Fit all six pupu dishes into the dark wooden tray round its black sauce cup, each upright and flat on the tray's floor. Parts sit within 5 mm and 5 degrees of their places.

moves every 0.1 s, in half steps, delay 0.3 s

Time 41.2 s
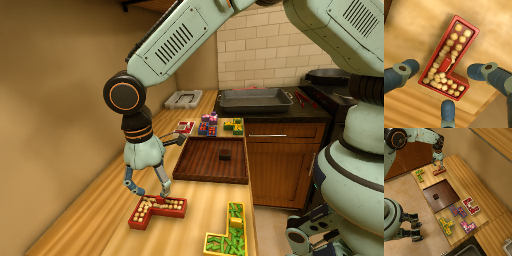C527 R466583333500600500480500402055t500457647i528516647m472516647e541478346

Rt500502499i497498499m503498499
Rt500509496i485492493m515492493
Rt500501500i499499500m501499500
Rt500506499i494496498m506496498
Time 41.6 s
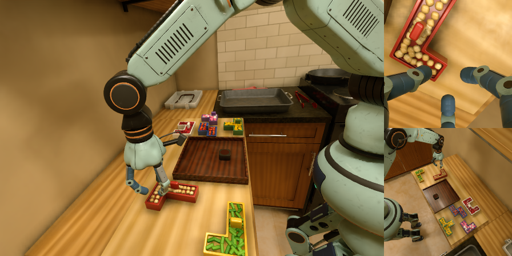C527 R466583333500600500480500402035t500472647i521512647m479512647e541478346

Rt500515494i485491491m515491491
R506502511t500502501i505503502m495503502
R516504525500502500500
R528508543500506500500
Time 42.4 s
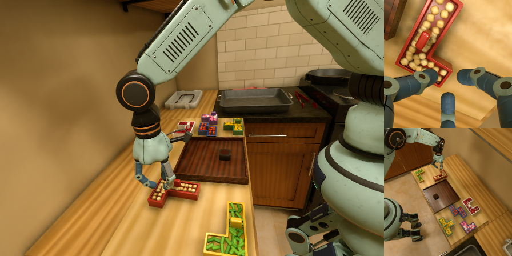C527 R471585340500600500477500403027t500478646i519511647m481511647e543476349

hold
hold
R500502500
R502510500
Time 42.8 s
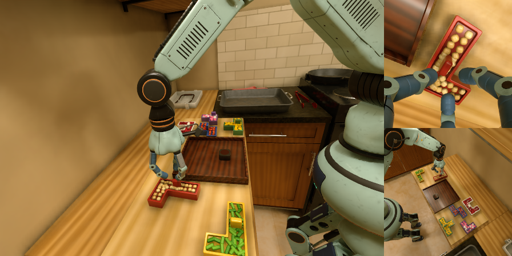C527 R477586349500600500472500404029t500478647i520511647m480511647e546472354

R502518500
R502522502500502500500
R500524502
R500526500
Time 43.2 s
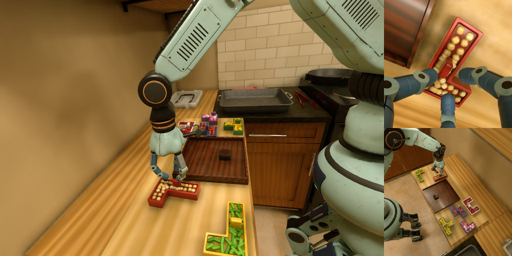C527 R477588349500600500472500404029t500478647i520511647m480511647e546472354

R500524500t500504500i496498500m504498500
R502522500t500503499i495497498m505497498
R500520500t500503500i496498500m504498500
R500512500t500503499i495497498m505497498
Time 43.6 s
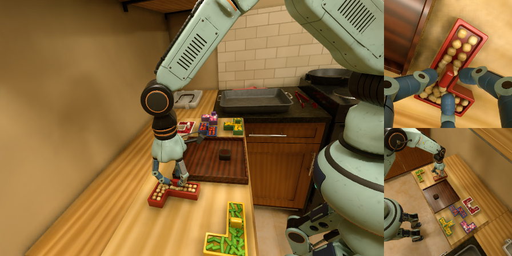C527 R477593349500600500471500404029t500478647i520511647m480511647e544474354

Rt500507497i491495496m509495496
Rt500510496i487492493m513493493
Rt500499501i502500501m499500501
R500500500t500503499i501499500m499498500
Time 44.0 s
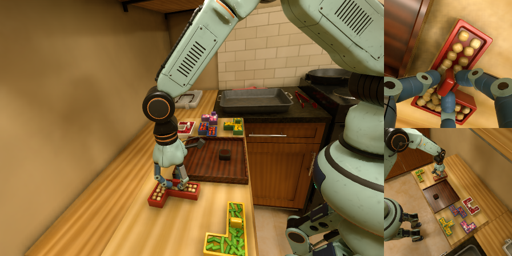C527 R477596349500600500471500404019t500482646i515509646m485509646e542476354

Rt500507496i497496498m502495498
Rt500510495i492493495m507492495
Ri493493496
hold
Rt500510496m505493497
Ri495493497m504492497
hold
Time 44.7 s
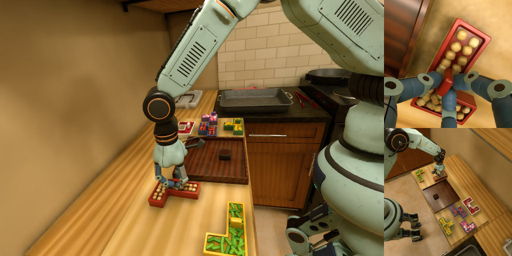C527 R477596349500600500471500404010t500484645i509507644m490507644e542476354

R500498500
R500484500
R500464502
R504436503500502500500t500511495i497493497m504492496
R511414508500506500500
R536416530502526498500
R564434555505548497500
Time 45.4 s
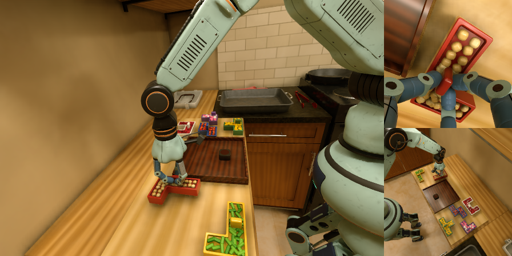C527 R477593349500600500471500404010t500483646i509506644m490506644e544474354

R584462570506566499500t500509496i493495495m508495495
R590490573508574499500
R590500573508578499500
R586502570508580499500
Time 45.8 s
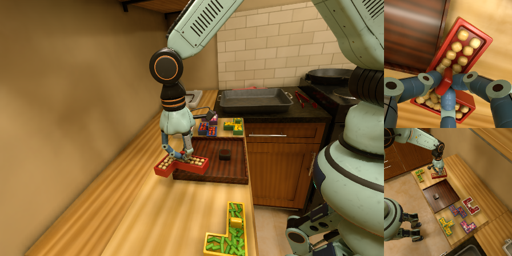C527 R487575357501600502448502414010t500483646i509506644m490506644e555463357

R585500568510578502500i496494497m504494497
R586500570512578502500
R592502575510574504500
R592504575510568504500
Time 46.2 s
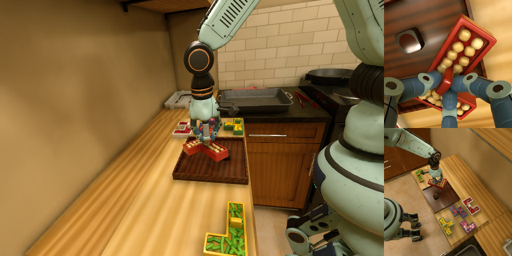C527 R506575373502600507409505458008t500483646i507507643m493507643e568455362

R579518565508552501500
R557534547506534501500
R531540525504516501500t500510495i496493497m503493497
R511536510
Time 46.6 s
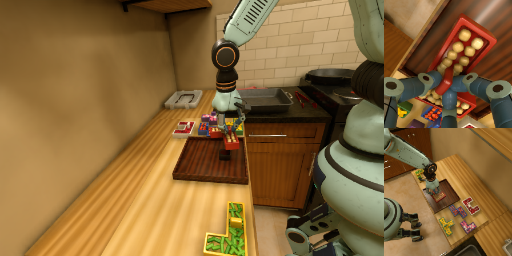C527 R526576389504599511401503510008t500483646i507507643m493506643e579450365

R504522503
R500506500
hold
hold
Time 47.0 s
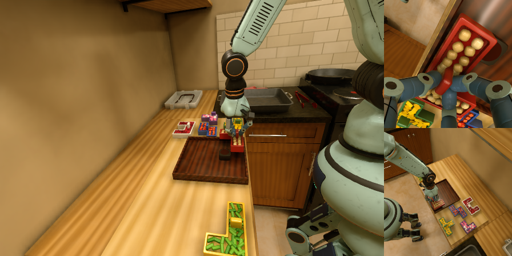C527 R532585394505599512402502521008t500483646i507506643m492506643e577452369

R500502498505498497500
R502504498509496495500i497493497m503493497
R500506500
R500508500
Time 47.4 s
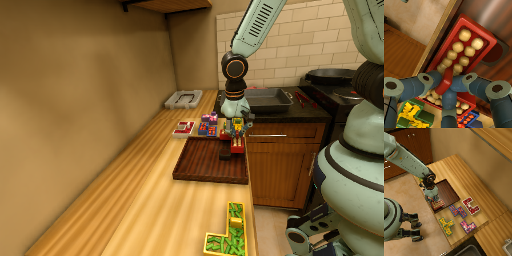C527 R532585394505599513402502520008t500483646i507506643m492506643e576452369

R500512500
R500514500
R498516498
R498516498t500512494i498493497m502493497
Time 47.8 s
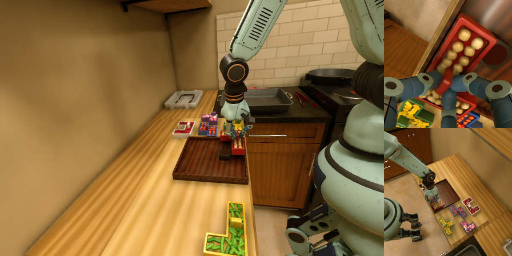C527 R532587394507598516402503519008t500483646i507506643m492506643e574453369

R500516500
R502516500
R502514500t500511495m501493498
R500508500
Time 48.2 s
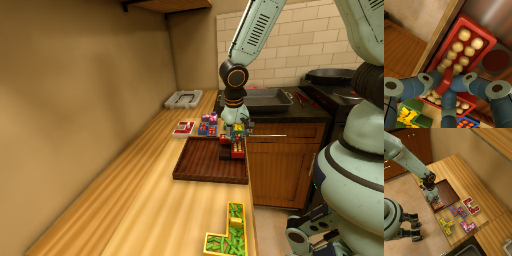C527 R532590394507598516402503519008t500483646i508506643m492506643e571454370

hold
hold
hold
R500500500t500506497i499496499m501496499
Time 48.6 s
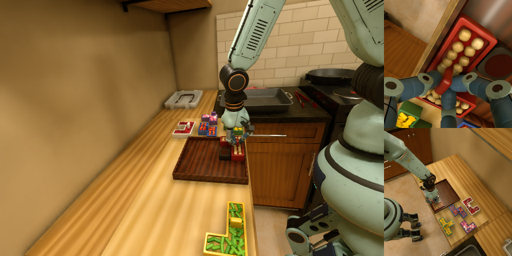C527 R532593394507598516402503519008t500483646i508506643m492506644e569456370

Rt500501500i499500500m501500500
Rt500498500i502501500m498501500
Rt500498500i503501500m497501500
hold
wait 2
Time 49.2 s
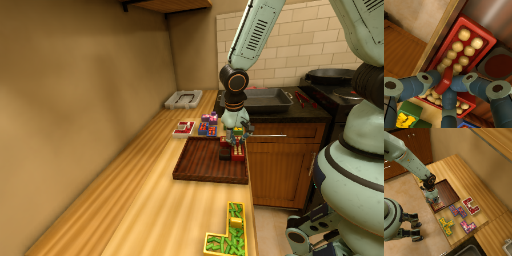C527 R532593394507598516402503519010t500481647i508507644m492507644e569456370

hold
R500484500t500497500i502501500m498501500
R500464502500498500500
R498444516498490500500t500499500i503502501m496502501
R496436536496478497500i505502502m495503502
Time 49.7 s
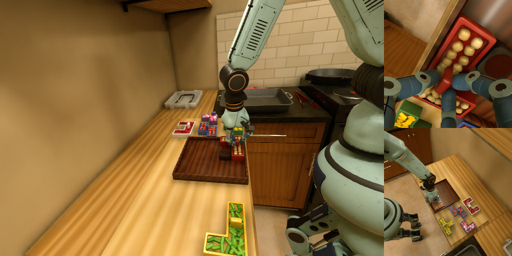C527 R532593394507598516402503519014t500480646i510507643m489507644e569456370

R489454571493462495500t500501500i506502502m494503502
R485484599491450495500t500499500i506502502m495502502
R480500614491440495500
R480504616491432495500m498501501
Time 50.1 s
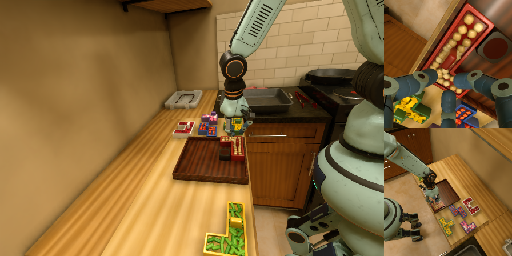C527 R531582398506599516401504511020t500478646i513509644m486509645e577451369

R482506617491424495500
R482506617490422496500
R482506617492424499500m499500500
R482508617492426499500
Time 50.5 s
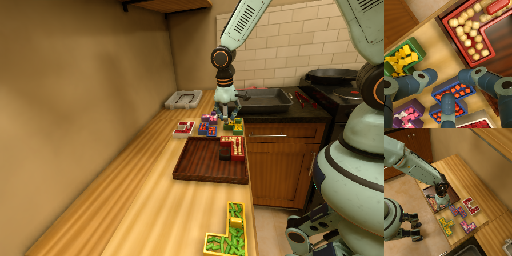C527 R527580421504599510406507467028t500477646i519511646m481511646e574456379

R481512619494426501500
R482516613494434501500
R484518605496444501500
R483518593498456502500
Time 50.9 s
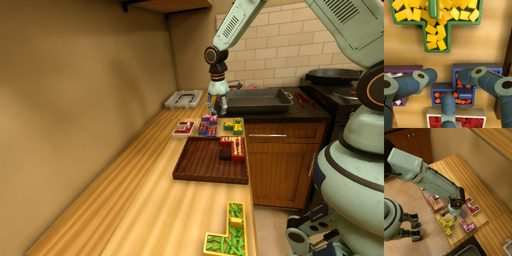C527 R524582446502600504439505421029t500477646i519511646m481511647e569465394

R488514567500472502500
R493510543500484502500
R497504522
R499502508502498500500
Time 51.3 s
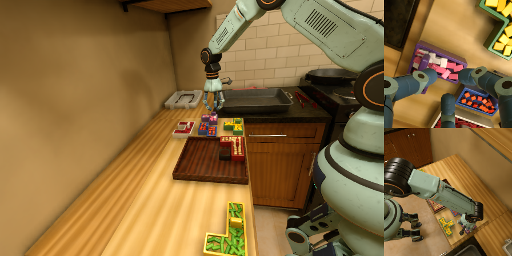C527 R520585466501600500473501404029t500477646i519511646m480511647e565479409

hold
R500500498
R500502498
R500512500
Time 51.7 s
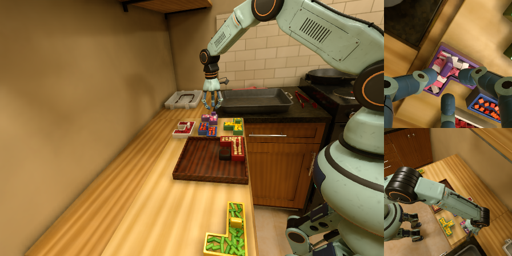C527 R519586475500600500484500401029t500477646i519511646m480511647e564484413

R500524500
R502530500
R502532498t500504500i497498500m504498500
R500530500
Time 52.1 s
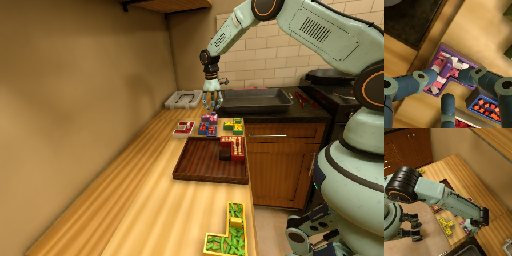C527 R519587475500600500484500401029t500477646i519511646m480511647e564484413

R500528500t500501500i499499500m502499499
R500516500t500504498i494497497m506496497
R500504500t500502499i498499499m503498499
Rt500506498i493496497m507496497
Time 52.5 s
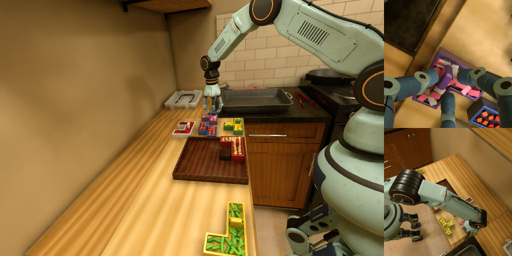C527 R519594475500600500484500401024t500480646i517510646m483510647e563487414

R500500500t500507498i492495497m509495496
Rt500509497i490494495m511493494
Rt500508496m508494495
Rt500509496i494494496m506493496
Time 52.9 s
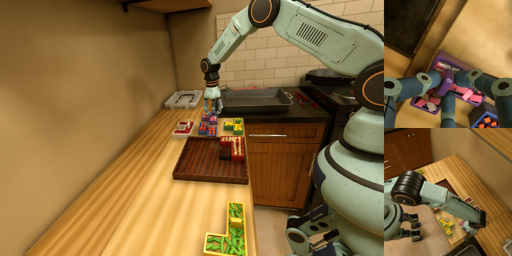C527 R519596475500600500484500401017t500482645i514508645m486508645e563488415

Rt500510496i495494497m505493497
Ri496494497
hold
R500492500
R500476500i496493497m504492496
R500450498
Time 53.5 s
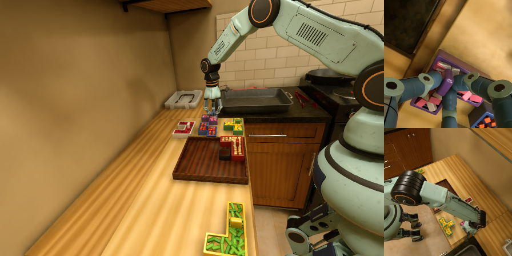C527 R519596475500600500484500401010t500484646i509507643m491507644e563488415

R501426496
R502418474500508500500i497492497m504492496
R504422438500522500500
R505444404500534500500
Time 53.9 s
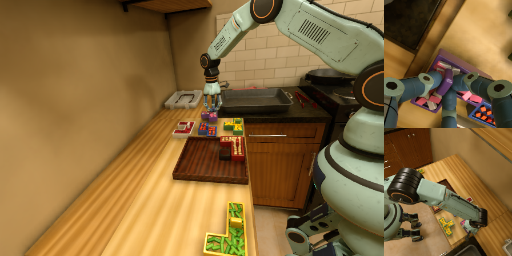C527 R519589474500600500484500401010t500484646i509507643m491507644e564485413

R504474381500542498500t500509495i494495496m508494495
R506494373500548498500
R506500373500552498500
R506500373500556498500
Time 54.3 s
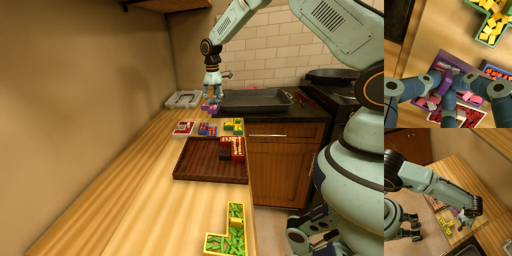C527 R520575459500600501466501406010t500483646i509506644m491506644e568471403

R508502374500560500500
R508502374500562500500
R506500373500562500500
R505500375502560500500
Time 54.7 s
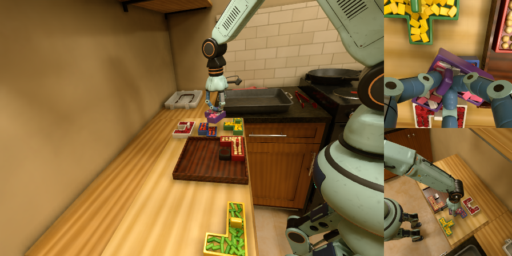C527 R521575432501600503432503427009t500483645i508507643m493507643e572460387

R506500373502560500500
R506502373500558500500
R506502373500556500500
R506502373502550500500
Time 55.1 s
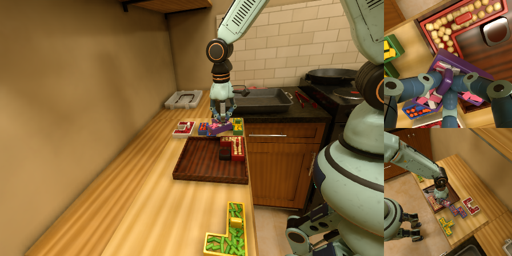C527 R523575404502600504406503465008t500483645i508507643m493507643e576453374

R506500373502544500500
R505510389500536500500t500509496m505493496
R505528414498524500500
R503540444498514500500
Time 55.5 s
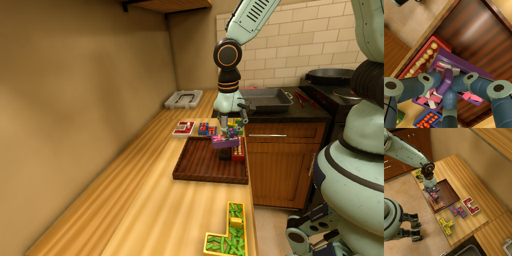C527 R524576380503600505400503500008t500483645i508507643m493507643e580449364

R500540474
R499530492
hold
hold
